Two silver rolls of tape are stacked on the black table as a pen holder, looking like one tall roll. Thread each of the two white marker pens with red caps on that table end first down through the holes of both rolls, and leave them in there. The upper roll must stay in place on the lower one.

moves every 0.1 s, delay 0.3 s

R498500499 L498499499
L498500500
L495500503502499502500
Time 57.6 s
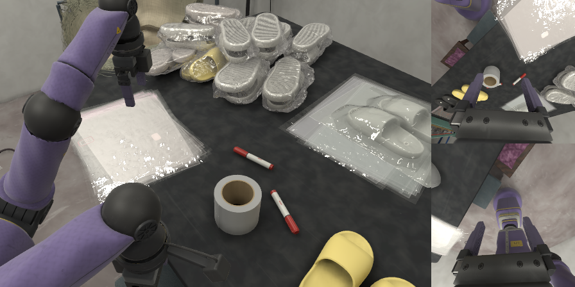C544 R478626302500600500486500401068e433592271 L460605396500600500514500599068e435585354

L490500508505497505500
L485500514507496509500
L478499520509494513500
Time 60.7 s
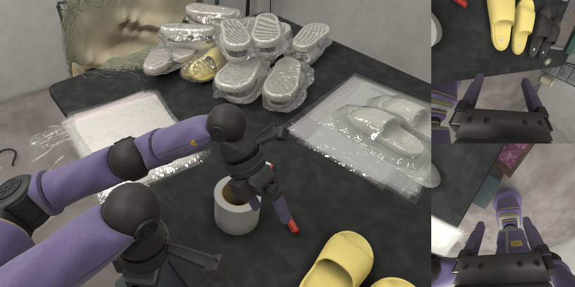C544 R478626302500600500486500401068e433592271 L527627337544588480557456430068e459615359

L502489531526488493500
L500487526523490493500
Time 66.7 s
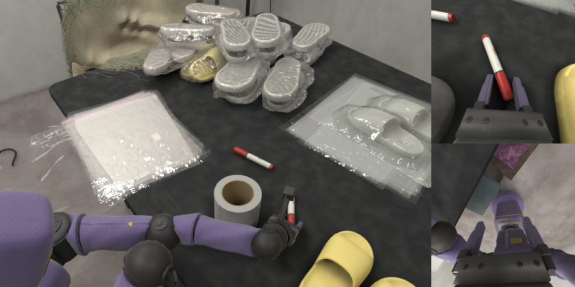C544 R478656302499600500486500401068e449634261 L549685370548556568582500443035e471662348

L495501500499501500477
hold
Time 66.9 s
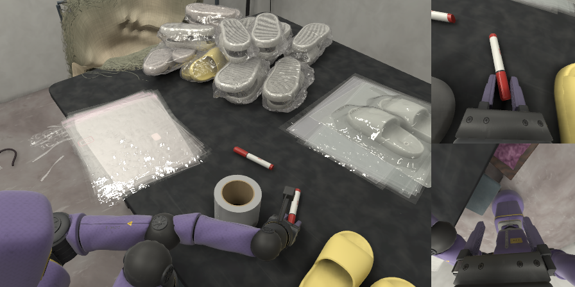C544 R478656302499600500487500401068e449634261 L550685370548556568582500442023e471662348

L495500501
L494495500500500500500
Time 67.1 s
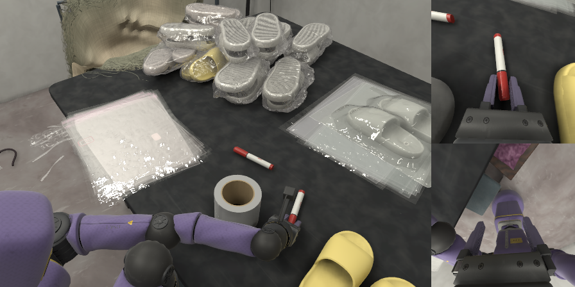C544 R478656302499600500486500401068e449634261 L550685370548556568581500442018e471662349

L493488499
L490477496
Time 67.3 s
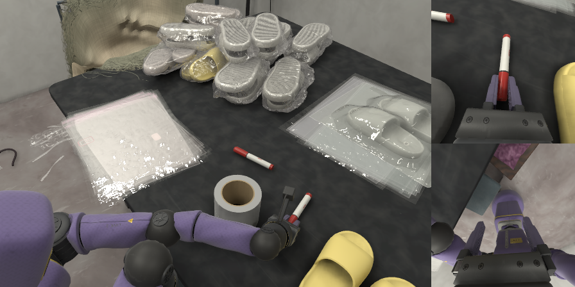C544 R478656302499600500487500401068e449634261 L550685370549556567581500441017e471662350

L486470494
L485470494
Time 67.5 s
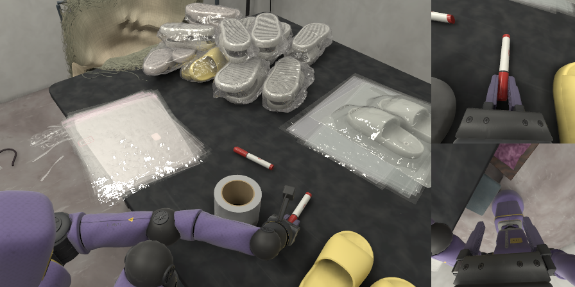C544 R479656302499600500487499401068e449634261 L549683370549556567581500441017e471661352

L487474494
L490482495
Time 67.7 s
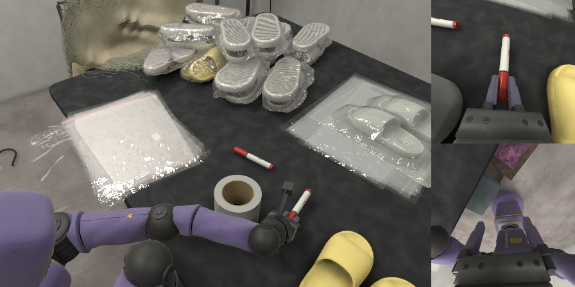C544 R478656302499600499487499401068e449634261 L548678369549556567581500441017e471659353

L492489497
hold
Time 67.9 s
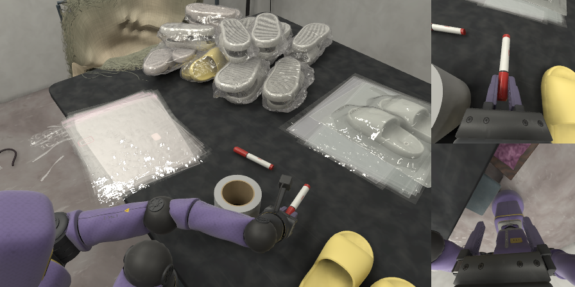C544 R478656302499600500487499401068e449634261 L545672367549556567581500441017e470656355

hold
hold
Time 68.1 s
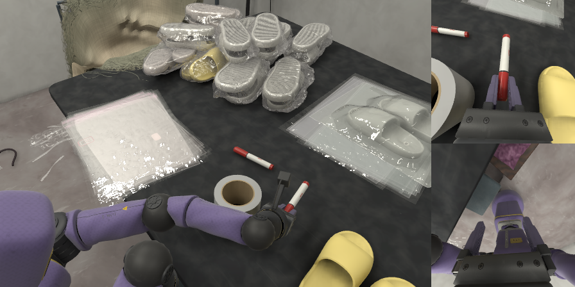C544 R478656302499600500487499401068e449634261 L544668366549556567581500441017e469653355

hold
hold
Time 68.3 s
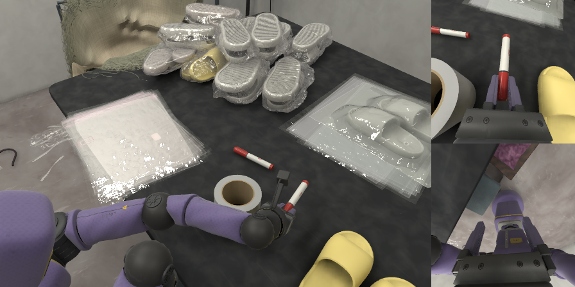C544 R478656302499600500487499401068e449634261 L544668366549556567581500441017e469653355

L492493500497498498500
L486485501493495496500
L480477503487492494500
L475472504481488491500
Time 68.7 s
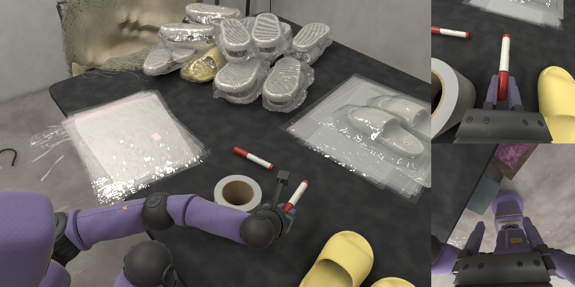C544 R478656302499600500487499401068e449634261 L544668366549556567581500441017e469653355

L472470505476485490500
L472470505473483489500
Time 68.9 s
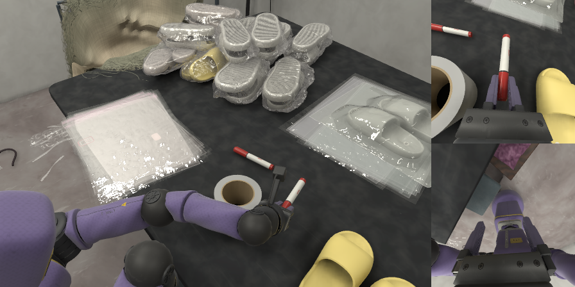C544 R478656302499600500487499401068e449634261 L542665367548558566583494444017e468651358

L473472504471481489500
L475475503470481490500
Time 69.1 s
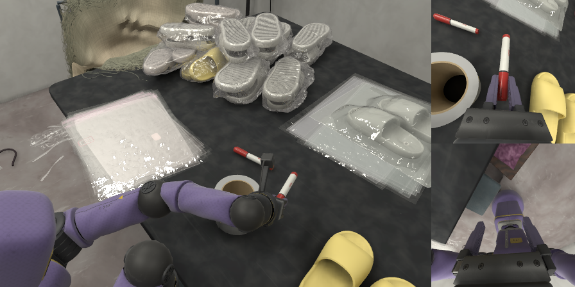C544 R478656302499600500487499401068e449634261 L537658368547564561586481453017e466648362

L478478502469481491500
L479480501468481492500
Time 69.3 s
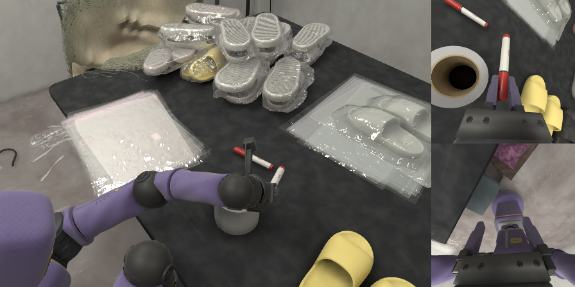C544 R478656302499600500487499401068e449634261 L531652369546572553589465470017e464644365

L480483501467481494500
L482485500467482495500
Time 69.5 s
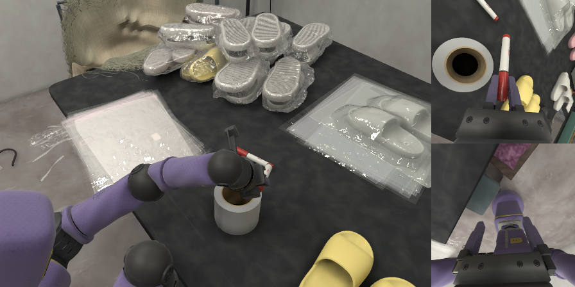C544 R478656302499600500487499401068e449634261 L526646370545579542588454492017e462641367

L483487499467482496500e490493511
L484489499468483498500e489496513
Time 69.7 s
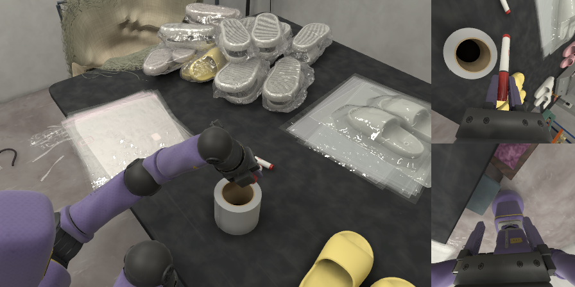C544 R478656302499600500487499401068e449634261 L521642370545585528584449517017e460639369

L486492499471487499500
L489495498477490500500
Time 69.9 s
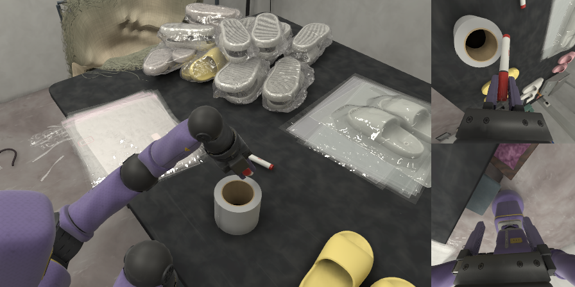C544 R478656302499600500487499401068e449634261 L518638370546588512578453541017e458637371

L493497498484494501500
L495498498490497501500
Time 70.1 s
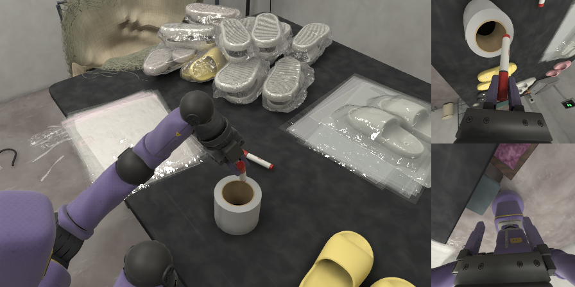C544 R478656302499600500487500401068e449634261 L515636370547588497570465562017e455636375

hold
hold
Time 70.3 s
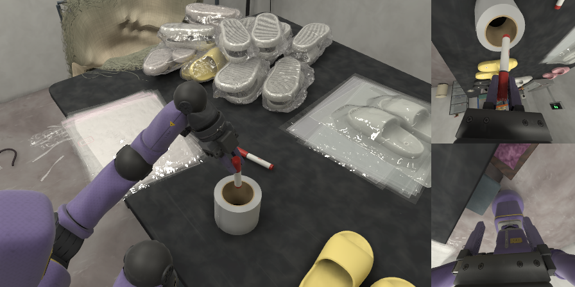C544 R478656302499600500487499401068e449634261 L512635370549586484565477573017e454637378

hold
L498499499
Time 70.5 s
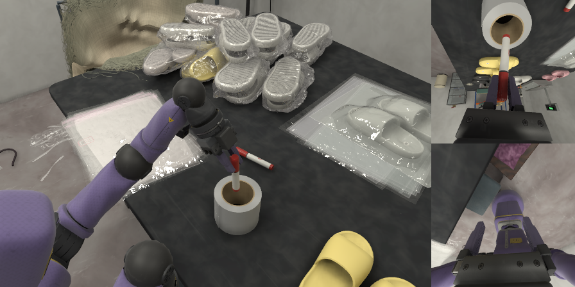C544 R478656302499600500487499401068e449634261 L512634370548585478563484576017e454637378

L498500499
L499505499500499501500
L500512499499499502500
L503520500499500504500
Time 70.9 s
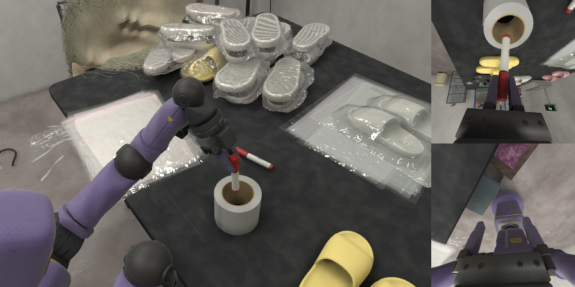C544 R478656302499600500487499401068e449634261 L512634370548585478563484576017e454637378

L505526501498500505500
L505529501498499506500
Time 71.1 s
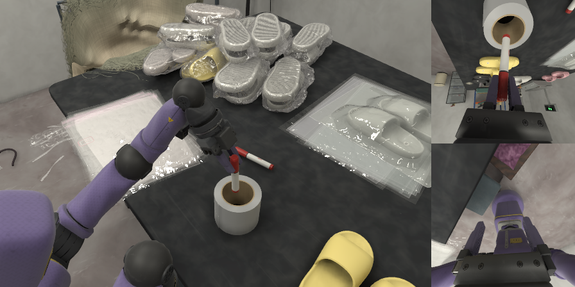C544 R478656302499600500487499401068e449634261 L512635370548585478562485577017e454638379

L505530501499500506500e502513505
L504529501499500506500e503512503
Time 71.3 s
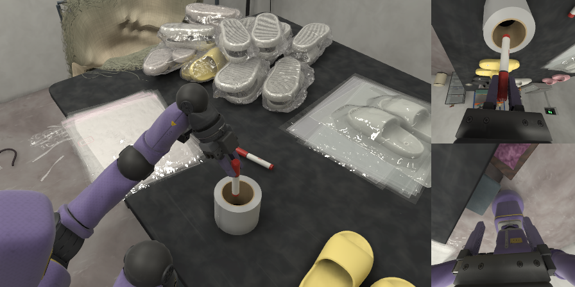C544 R478656302499600500487499401068e449634261 L513639370545586478563487577017e455641380

L504526501498500505500
L503522500499500504500
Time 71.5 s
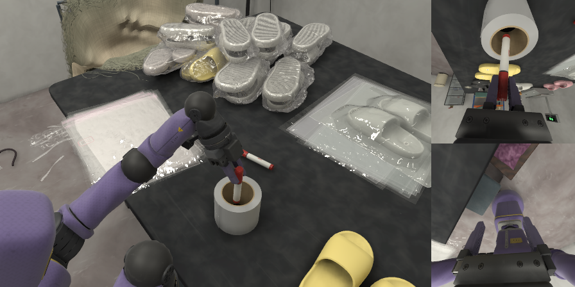C544 R478656302499600500487499401068e449634261 L515646371542588476563491578017e456645382

L502517499499500503500
L501511499499500502500
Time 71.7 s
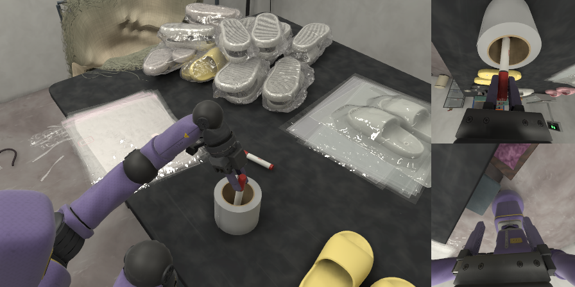C544 R478656302500600500487499401068e449634261 L516653371537589476563495577017e456647383

L499506500500500502515
L498502499
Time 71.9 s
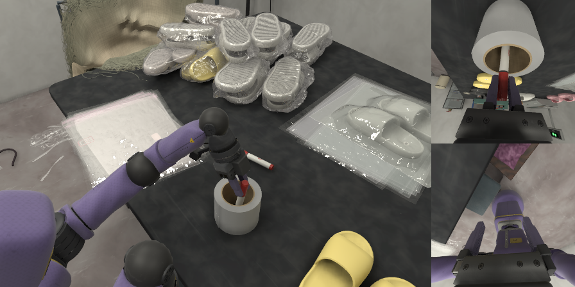C544 R478656302499600500487499401068e449634261 L517658371534590474563498577017e456650384

hold
hold
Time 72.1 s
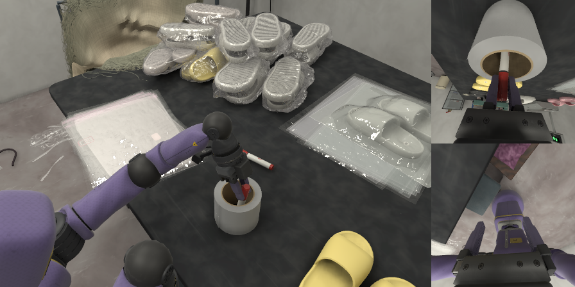C544 R478656302499600500487499401068e449634261 L518661372532591474563500578017e457651383

hold
hold
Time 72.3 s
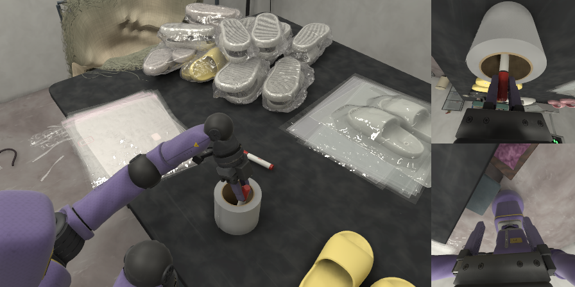C544 R478656302499600500487499401068e449634261 L518662372532591474563500578018e457651383

hold
hold
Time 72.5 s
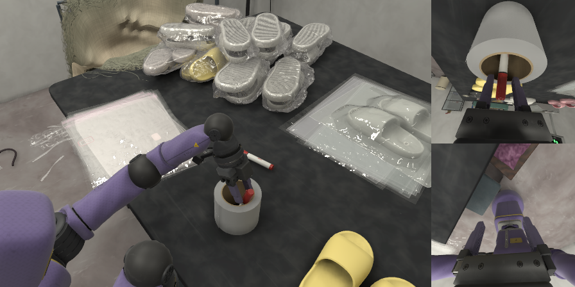C544 R478656302499600500487499401068e449634261 L518662372532591474563500578032e457651383

hold
hold
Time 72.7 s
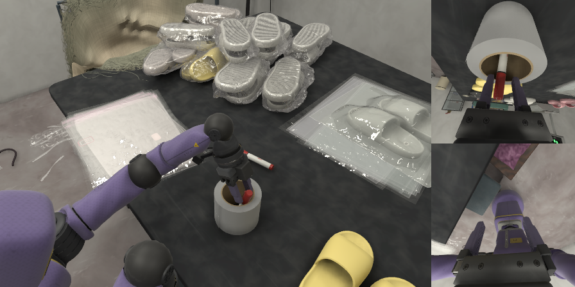C544 R478656302499600500487499401068e449634261 L518662372532591474563500577032e457651383

L497499498
L496499498
hold
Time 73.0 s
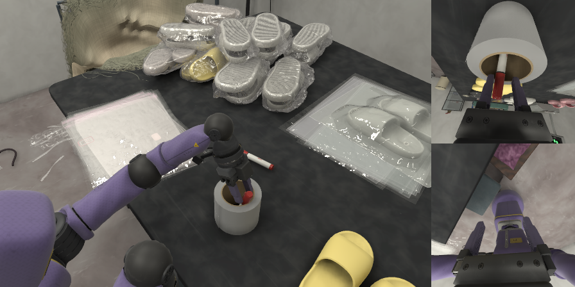C544 R478656302499600500487499401068e449634261 L518662371532591474563500577032e457651383

hold
L496493500
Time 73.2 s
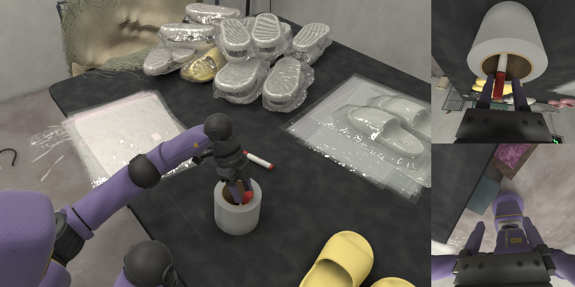C544 R478656302499600500487499401068e449634261 L518661371532591474563500577032e457651383

L494486502
L492478506
